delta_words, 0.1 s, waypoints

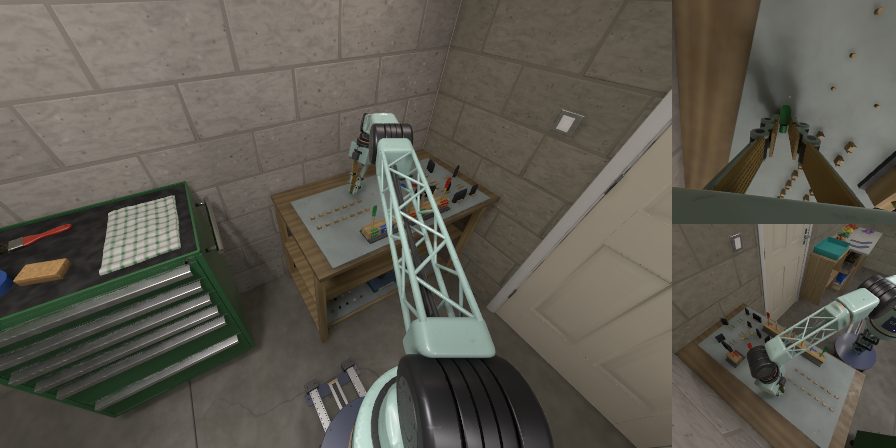R 96 816 1111, -19 97 -16, 65 0 -76, 19. Base. Camera 860, 0 70 72, 100 0 0

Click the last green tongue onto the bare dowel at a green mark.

R right 1 up 14 near 1 close 19 B500500500
